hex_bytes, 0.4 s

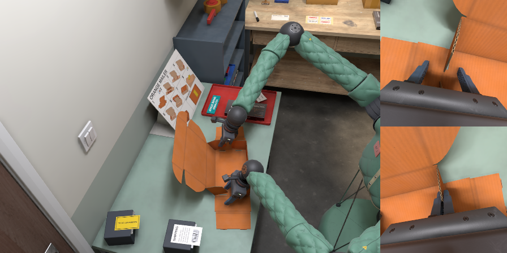R 29 1264 1078, -37 93 4, 7 -2 100, 3. L 40 1302 811, -50 87 3, 6 0 100, 70. Base. Camera 1320, -7 72 69, 100 10 0

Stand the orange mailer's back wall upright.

6EA7EE89A80483F801FFF8008008008008008005D5800800800
